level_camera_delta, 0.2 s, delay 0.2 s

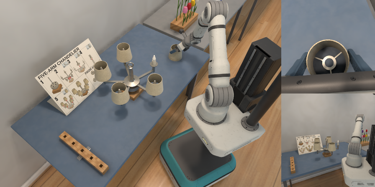R 238 1087 1249, -46 78 42, 68 0 74, 86. Base. Camera 1157, -2 79 61, 100 2 0

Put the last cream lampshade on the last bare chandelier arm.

R500480500499498500495
